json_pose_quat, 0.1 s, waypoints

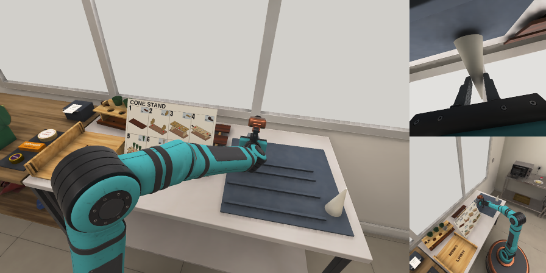R 802 -352 98, 97 1 -26, 0 100 2, 25. Camera -16 -319 700, 77 18 -61, 24 -97 1
{"arm": {"position": [0.802, -0.352, 0.098], "rotation": [0.610, 0.005, 0.792, 0.009], "gripper": 0.025}}

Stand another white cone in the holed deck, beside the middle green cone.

{"arm": {"position": [0.769, -0.354, 0.114], "rotation": [0.547, 0.077, 0.830, 0.076], "gripper": 0.022}}
